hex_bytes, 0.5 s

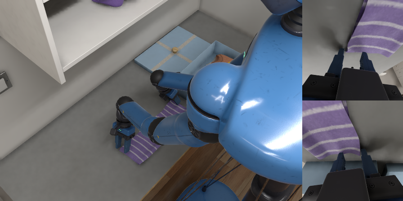R 137 1308 1021, 40 91 15, -70 19 69, 40. L -112 1308 741, -8 91 -41, 80 -19 -57, 40. Base. Camera 1333, 1 79 61, 100 -1 0

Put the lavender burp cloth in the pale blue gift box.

7C57D67227D68A98228807B681772282B8B485381C800800800
